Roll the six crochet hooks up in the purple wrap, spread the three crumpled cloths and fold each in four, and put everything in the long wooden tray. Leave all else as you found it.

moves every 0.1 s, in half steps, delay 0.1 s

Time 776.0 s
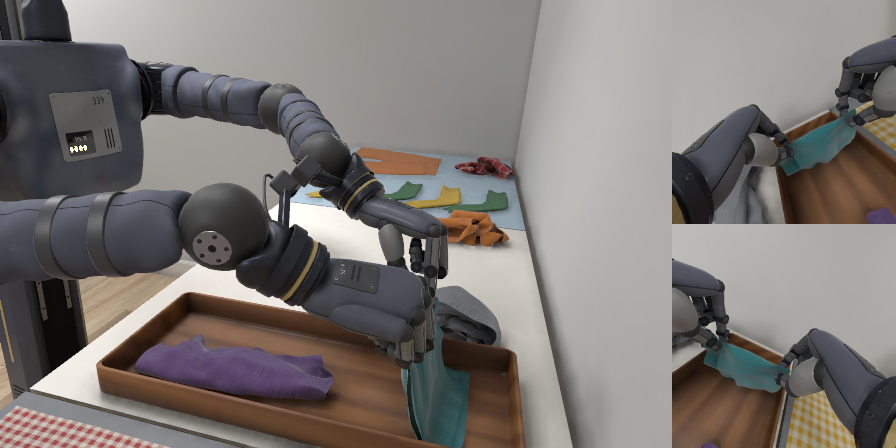C520 R520571353538590521592467476000t516538623i517553624m507545563r490543556l478542551e401545358 L528571381520590462411532531000t514461626i517447626m506455563r490457556l478458551e477530485

R517474495499500494500 L518474496497500493500
R521470493499500492500 L522470495497502493500
R521472493499500492500 L520474496497502493500e498488495
R521474493499500492500 L519476494495500493500e496486495
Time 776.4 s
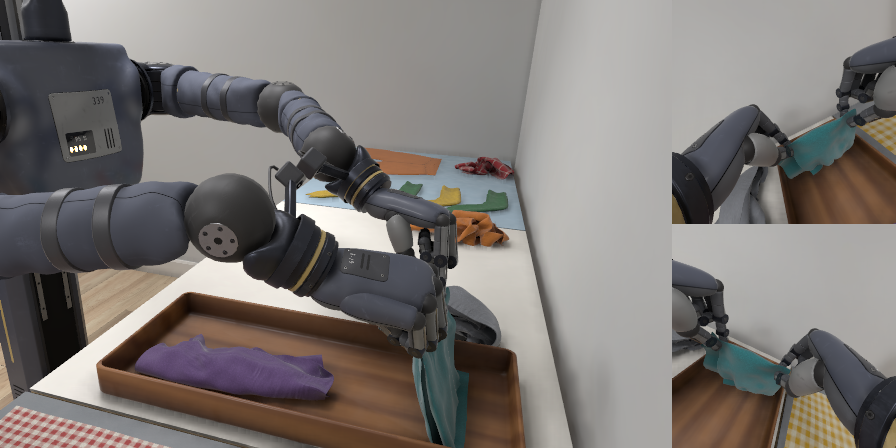C520 R524566352542589520590463477000t516538623i517553624m507545563r490543556l478542551e405544360 L533566380523589460413537531000t514461626i517447626m506455563r490457556l478458551e476528484

R519478494499500492500 L519478494495500493500
R519480494499500492500 L522478495497500493500
R522480495499498492500 L522480495497500493500
R521482493499500492500 L520482496497500493500
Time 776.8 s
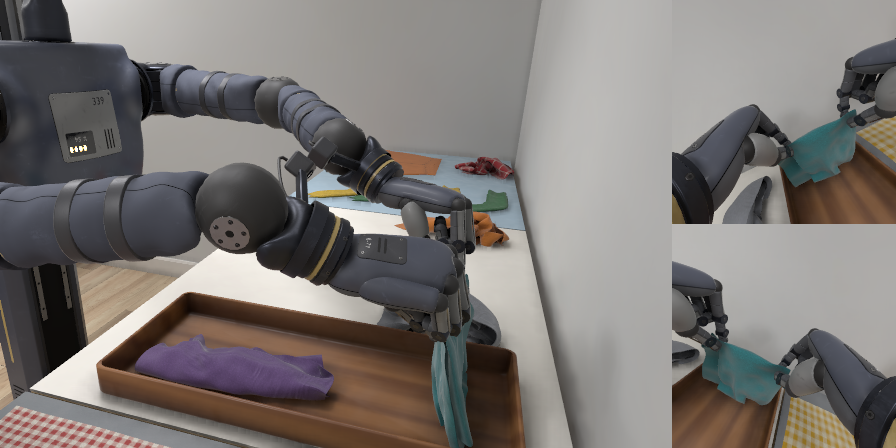C520 R529561350547586520588458477000t516538623i517553624m507545563r490543556l478542551e409542362 L537561378528586458415542530000t514461626i517447626m506455563r490457556l478458551e475526482

R520484496499500492500 L520484496497500493500
R519486494499500492500 L520486496497500493500
R521486493499500492500 L521488493497500493500
R521488493497500493500 L522490495497500493500
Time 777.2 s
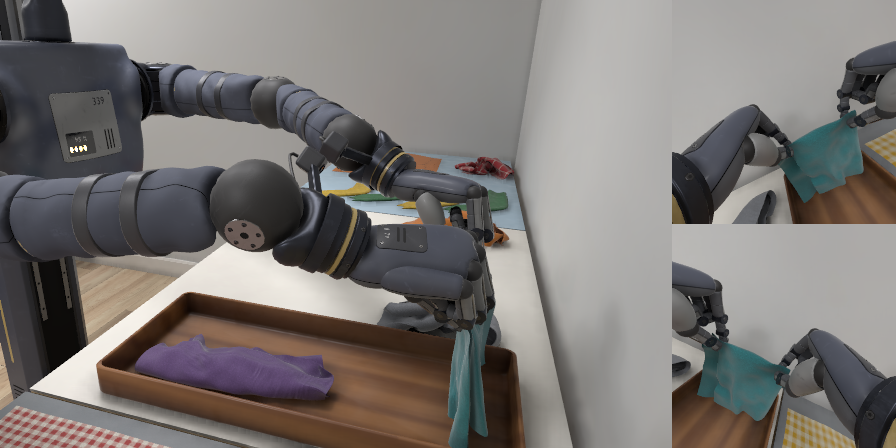C520 R534557349552583519585452478000t516538623i517554624m507545563r490543556l478542551e413541366 L543557377533583456417548529000t514461626i517447626m506455563r490457556l478458551e473526479

R520490496497500493500 L519490494497500493500
R512494497 L512494497
hold
L500498500499500498500
